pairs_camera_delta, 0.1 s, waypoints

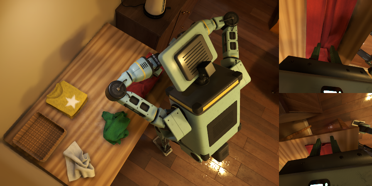R 230 -285 1577, -22 24 94, 80 60 3, 31. L 60 -121 1473, -20 30 93, 81 58 -1, 31. Base. Camera 1412, 10 -37 -92

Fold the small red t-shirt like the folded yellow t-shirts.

R: position x=-2 y=+4 z=+0 rotation rx=+1.4 ry=-2.0 rz=-6.0 grip=+1 | L: position x=-3 y=-8 z=+3 rotation rx=-0.7 ry=+1.8 rz=+3.0 | base forward=+0 left=+0 turn_left=+0.0
